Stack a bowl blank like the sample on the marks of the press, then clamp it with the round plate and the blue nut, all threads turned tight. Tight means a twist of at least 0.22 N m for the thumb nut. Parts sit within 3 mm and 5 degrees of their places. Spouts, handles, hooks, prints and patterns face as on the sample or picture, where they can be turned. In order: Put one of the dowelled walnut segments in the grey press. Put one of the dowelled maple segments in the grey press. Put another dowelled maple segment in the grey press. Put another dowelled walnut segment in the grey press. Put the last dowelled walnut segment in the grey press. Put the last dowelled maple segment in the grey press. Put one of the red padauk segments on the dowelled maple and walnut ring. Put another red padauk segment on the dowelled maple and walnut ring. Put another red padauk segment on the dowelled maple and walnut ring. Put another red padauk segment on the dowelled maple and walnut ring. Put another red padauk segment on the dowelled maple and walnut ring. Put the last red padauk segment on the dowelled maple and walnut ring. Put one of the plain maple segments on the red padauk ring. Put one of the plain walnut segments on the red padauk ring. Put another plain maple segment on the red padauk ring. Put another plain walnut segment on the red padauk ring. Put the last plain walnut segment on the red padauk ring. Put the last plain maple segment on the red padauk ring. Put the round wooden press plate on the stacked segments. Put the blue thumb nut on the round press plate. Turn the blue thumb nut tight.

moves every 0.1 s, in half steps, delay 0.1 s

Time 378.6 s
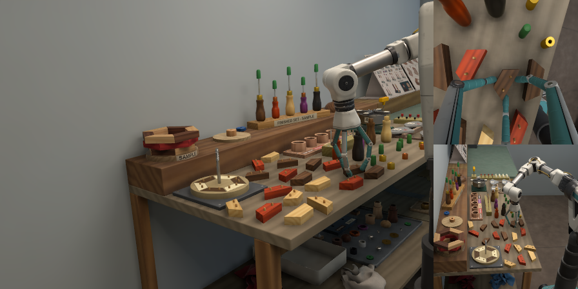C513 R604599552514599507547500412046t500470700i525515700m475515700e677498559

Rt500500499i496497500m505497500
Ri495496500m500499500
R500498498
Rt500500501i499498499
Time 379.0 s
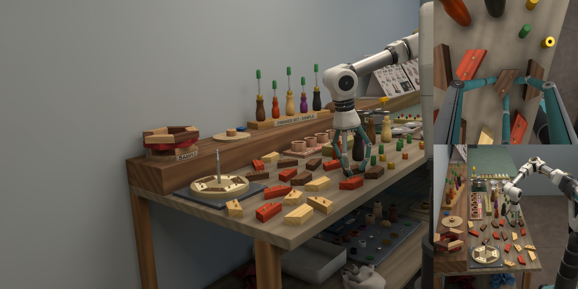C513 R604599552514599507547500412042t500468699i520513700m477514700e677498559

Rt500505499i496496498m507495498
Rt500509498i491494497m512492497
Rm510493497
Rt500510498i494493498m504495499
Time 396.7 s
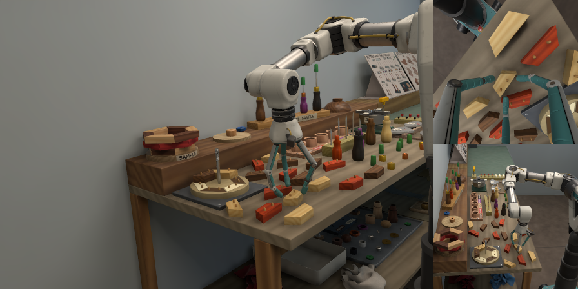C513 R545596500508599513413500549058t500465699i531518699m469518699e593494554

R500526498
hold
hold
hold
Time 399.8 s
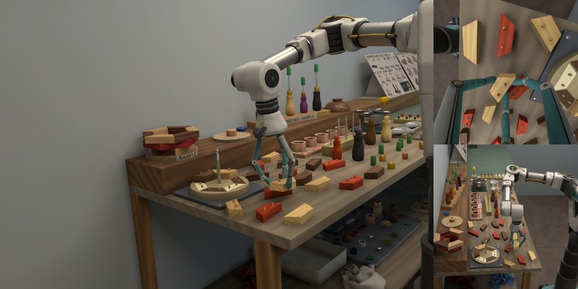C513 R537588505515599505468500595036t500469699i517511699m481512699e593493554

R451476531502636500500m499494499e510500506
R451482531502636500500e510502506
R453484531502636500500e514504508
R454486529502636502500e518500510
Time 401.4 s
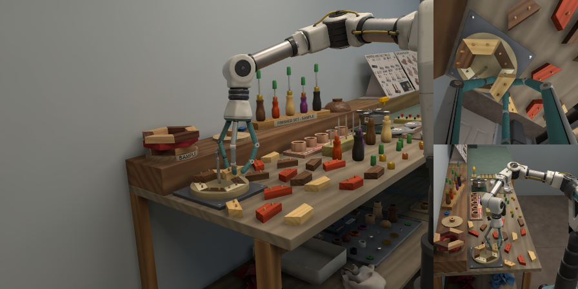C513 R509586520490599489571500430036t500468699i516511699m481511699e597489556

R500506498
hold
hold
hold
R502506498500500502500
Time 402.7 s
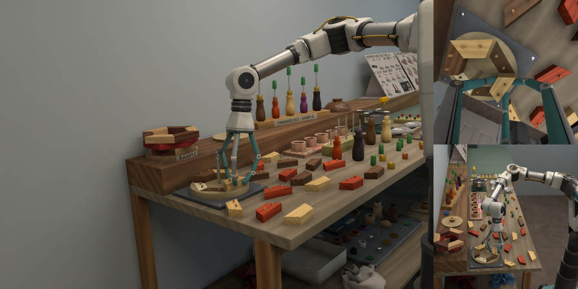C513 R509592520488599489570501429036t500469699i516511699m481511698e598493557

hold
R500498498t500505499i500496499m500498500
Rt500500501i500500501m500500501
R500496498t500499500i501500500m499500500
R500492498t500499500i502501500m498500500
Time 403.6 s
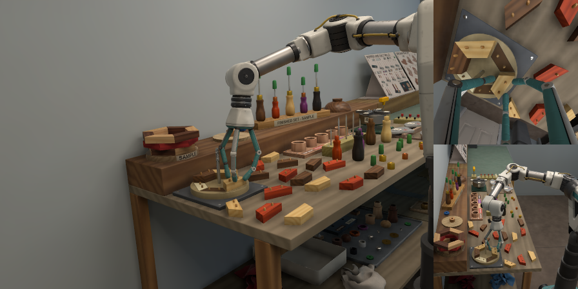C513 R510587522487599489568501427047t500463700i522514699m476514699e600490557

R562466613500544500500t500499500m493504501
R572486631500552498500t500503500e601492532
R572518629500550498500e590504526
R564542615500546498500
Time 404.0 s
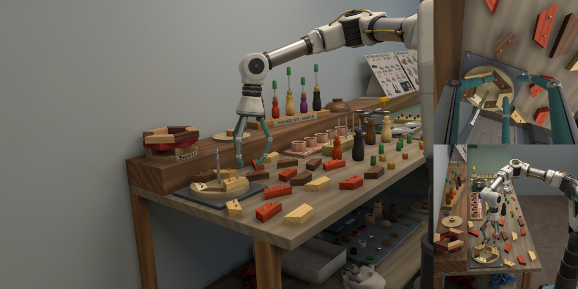C513 R522584544485599493545500410059t500464700i531518699m469518700e615488563

R552552591500536498500
R539546569500528498500
R525528542502518498500
hold
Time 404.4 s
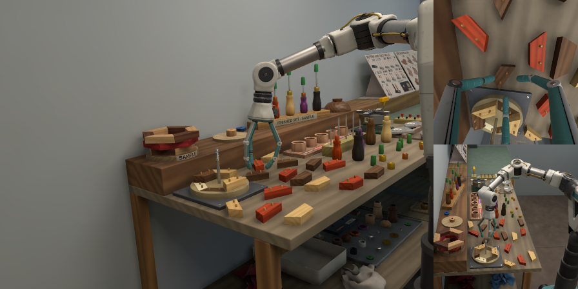C513 R528591555485599495531499405059t500464700i531518699m469518700e623491565

hold
hold
hold
R500514496
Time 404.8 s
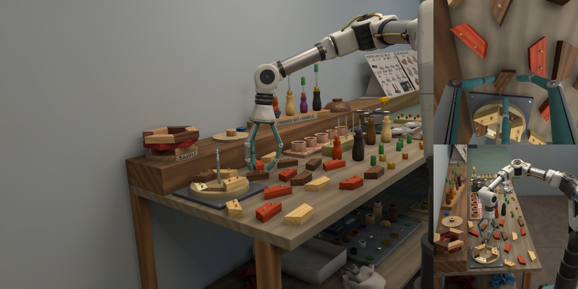C513 R528592556485599496529500404059t500464700i531518699m469518700e623491565

R500530496
R500542496
R500540498
R500526498500500502500
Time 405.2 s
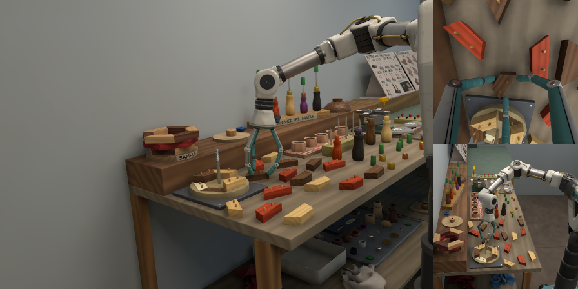C513 R528599556486599496529500404059t500464700i531518699m469518700e622494565

hold
hold
R500496496500500500500
hold
hold
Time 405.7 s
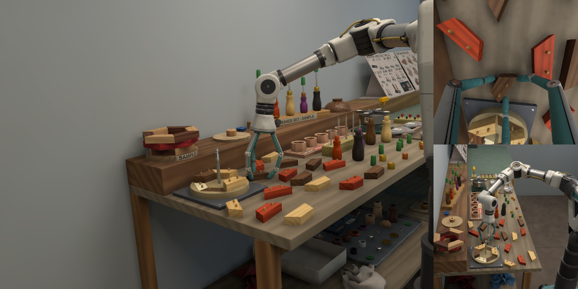C513 R528600556485599495529500404059t500464700i531518699m469518700e622495565

Rt500505500i496498500m505497500
hold
Rt500505500i496498500m505497500
Rt500505500i496498500m505497500
Rt500505500i496498500m505497500
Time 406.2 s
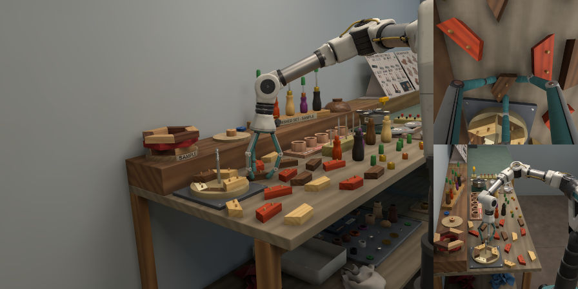C513 R528599556485599495529500404047t500470700i526516699m475515700e622495565

Rt500500499i497497500m501500500
Rt500499499i497497500
Ri496497500m499500500
Ri496497500
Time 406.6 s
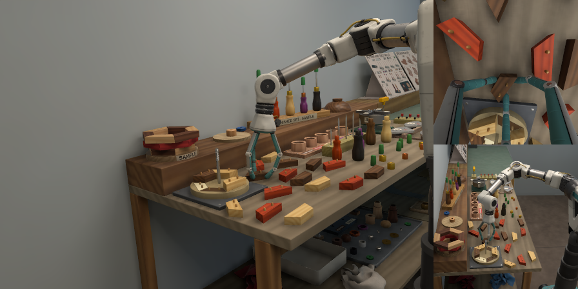C513 R528599556485599495529500404044t500469699i522514699m476515700e622495565

Rt500499500i500499500
Rt500504499i497497498m506496498
Rt500509498i492494497m511493497
Rm509494497
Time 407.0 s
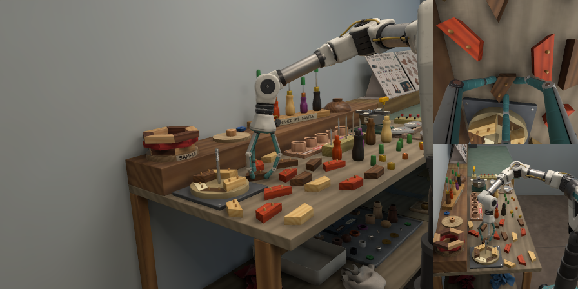C513 R528599556485599495529500404040t500469699i520512699m479513699e622495565

Rm504495499
R500496498i497494499m501495500
R500492498m500495500
R500480496i498493499
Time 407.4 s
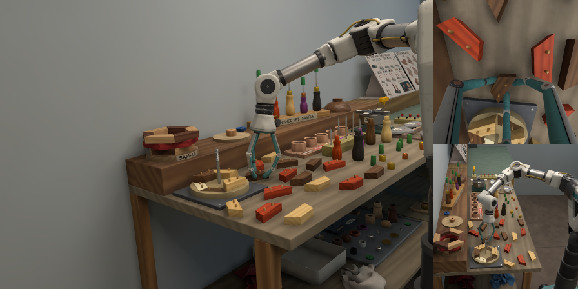C513 R528599556485599495529500404035t500469699i517512698m483512699e622495565

R502464492
R501446470500506500500
R503436434500514500500
R500428398500522500500i499492499m500495499
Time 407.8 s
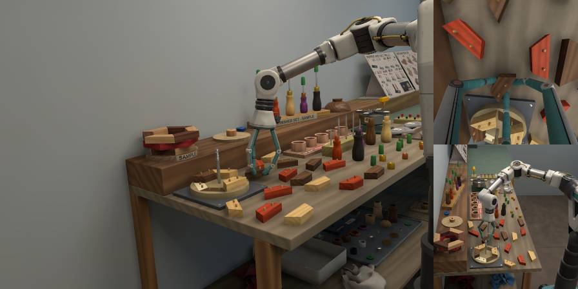C513 R528593552485599496527500404035t500469699i517512698m482512699e623492565

R492420372500528500500e472442486
R472428362500536500500
R450448361500540498500
R420472369500544498500i499493499m499494500
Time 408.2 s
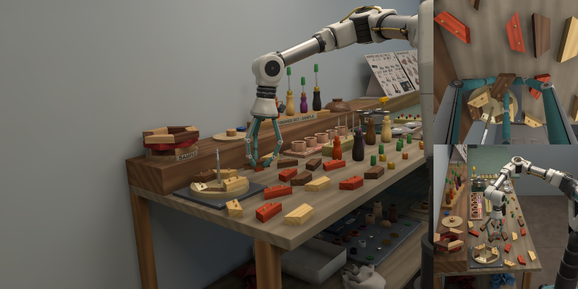C513 R526582535484599498512500401036t500469699i517511698m483512698e615482562

R392486386500546498500
R374498410500544500500
R367506436498540502500e371508434
R381514460500532502500
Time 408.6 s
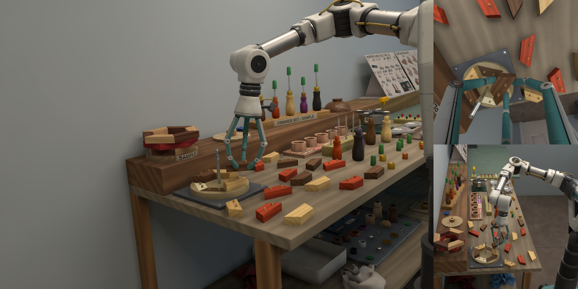C513 R509580517485599502487500401036t500469699i517511698m482511699e592480552

R404518478500524502500
R436516487500514502500
R466510495500508502500
hold
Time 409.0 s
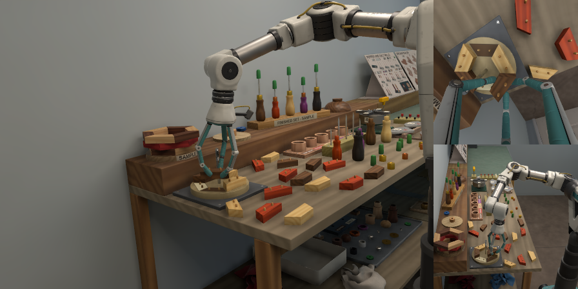C513 R493583514486599504474500403036t500469699i517511698m482511699e581483545

hold
hold
hold
R502508496500500502500
R504518494500500504500
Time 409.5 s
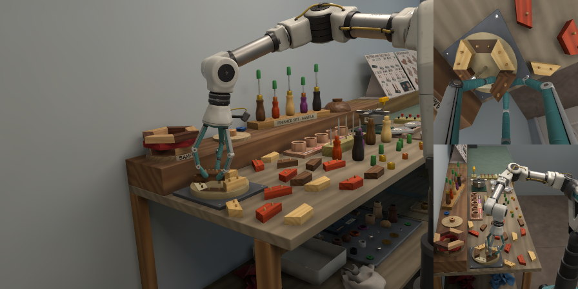C513 R492584514485599504473500404036t500469699i517511698m482511699e581483545

R506526496
R506526498
R504522498
R502518498
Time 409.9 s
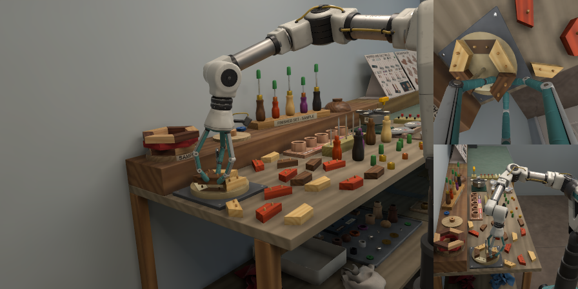C513 R493588514483599504473499404036t500469699i517511698m482511699e581485546

R500518498
R500520498
R500516496
hold
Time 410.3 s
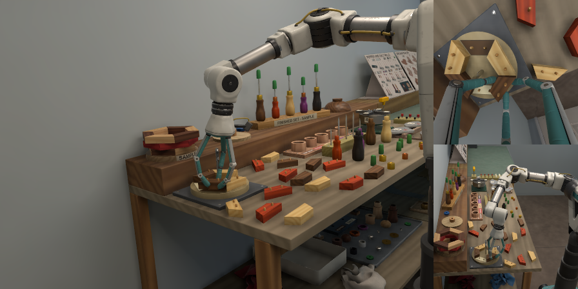C513 R493591514483599504473499404036t500469699i517511698m482511699e581487545

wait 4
R502500498
hold
hold
Rt500505499i500497499m499497499
R502498498t500499500i500499500m500499500
Ri501500500m499500500
R500492498t500499500i502501500m498501500
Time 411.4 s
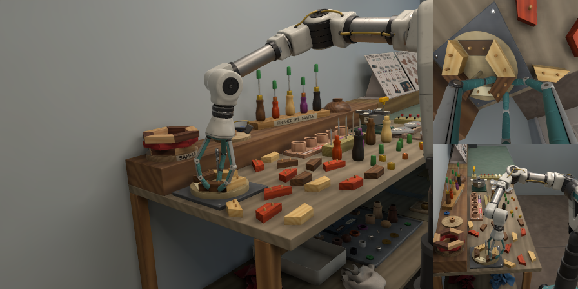C513 R493592514483599504473499404038t500467699i517512698m481512699e581488545

R500474498t500498500i503501500m498501500
R502450498t500497500i503501500m497501500
R516424502500498498500t500494500i510505500m490505500
R536412509500494496500t500496501i511505501m490505501
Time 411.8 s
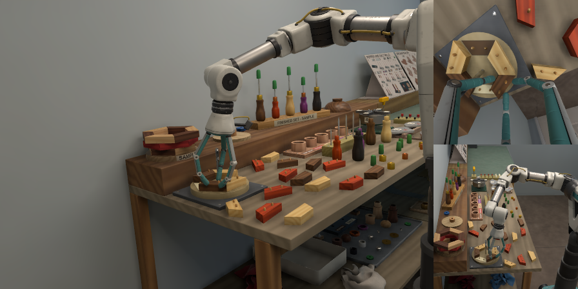C513 R494586514483599504473499404048t500463699i522514698m477514699e582484546

R574432527500488492500t500499501
R611464546498482490500t500502500
R633492566498476486500t500503500
R639504578498472484500e621502560
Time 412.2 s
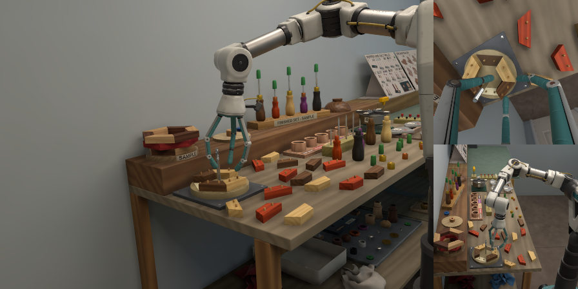C513 R512578522488599502484500401058t500463700i530518699m470517700e596480554

R636508590498472484500e617504550
R628510596500472482500
R618516606500472482500
R608524614500470482500
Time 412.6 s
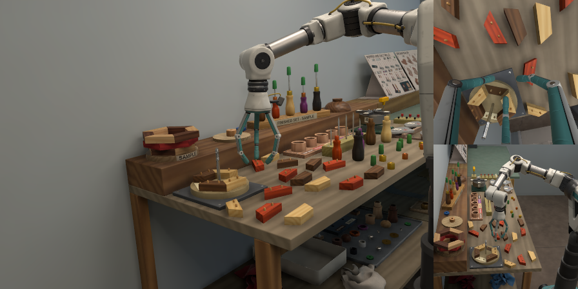C513 R531580536496600500498500400058t500464700i530518699m470517700e614481561

R596528624502470482500
R584530633502472482500
R572530639504472484500e548522511
R563530643504474484500e530520507
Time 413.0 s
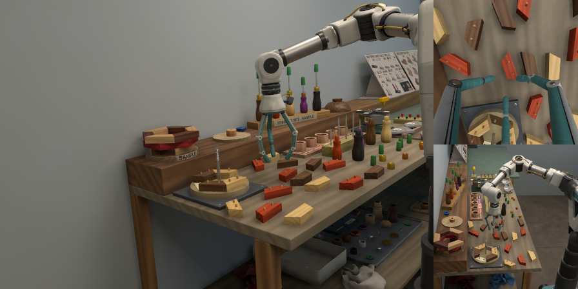C513 R547586560507600501516499401058t500464700i530518699m470517700e626485564

R550530639504474486500
R540530631504476486500
R526526610504480490500
R517518584506486492500
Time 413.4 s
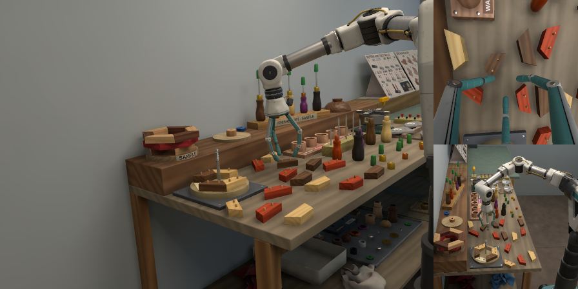C513 R554591580513599502527499404058t500464700i530518699m470517700e628489565

R511510550504492496500
R504502524504496498500
R502498506
hold
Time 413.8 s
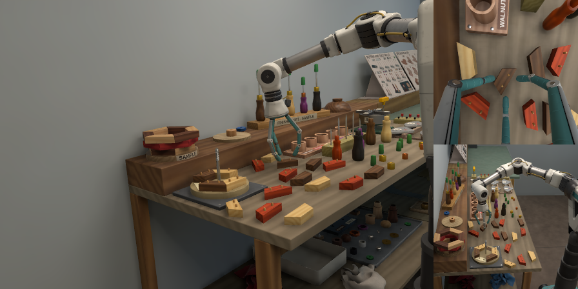C513 R555592587515599505531500405058t500464700i530518699m470517700e626490565

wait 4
R500496496
hold
hold
R500512496
R500528496
